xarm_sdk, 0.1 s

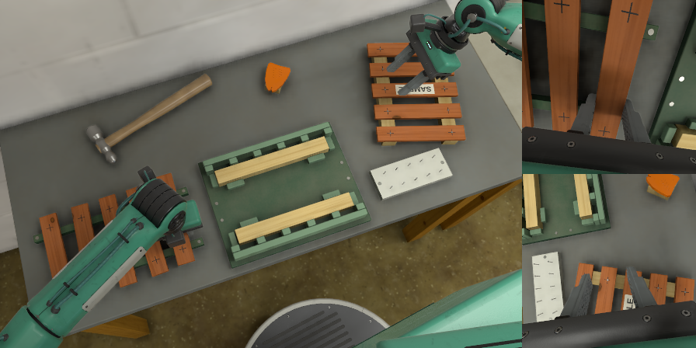R 551 -372 153, 7 49 -87, 99 -14 0, 48. L 488 176 39, 0 0 -100, -16 -99 0, 35. Base. Camera 198 132 1060, 30 -16 -94, -45 -89 0
right.set_servo_cartesian([550.6, -372.2, 152.7, 179.9, -29.6, 81.9])
right.set_gripper_position(372)
left.set_servo_cartesian([487.8, 175.5, 38.9, 179.9, -0.1, -9.0])
left.set_gripper_position(269)
base.move(0.0, 0.0, 0.0)

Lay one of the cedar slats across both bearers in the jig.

right.set_servo_cartesian([550.4, -372.2, 152.9, 179.9, -29.7, 81.9])
left.set_servo_cartesian([486.4, 163.8, 75.2, 180.0, -0.1, -9.0])
left.set_gripper_position(195)
base.move(0.0, 0.1, 0.0)
